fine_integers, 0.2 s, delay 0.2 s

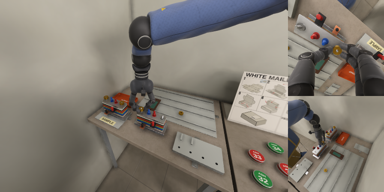R 558 68 110, 0 0 -100, -16 99 0, 20, tips 0 -21 176, 15 20 178, -15 23 178. Base. Head 7 34. Camera 143 7 472, 82 10 -56, 12 -99 0
55843,6838,11012,-2571,31309,69,2000,0,-2080,17595,1517,2043,17805,-1517,2296,17835,0,0,0,1172,5935

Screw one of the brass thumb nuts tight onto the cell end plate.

55986,6917,10965,-13140,28460,44,2604,0,-2298,17496,1517,2343,17805,-1517,2596,17835,6,1,4,1171,5937
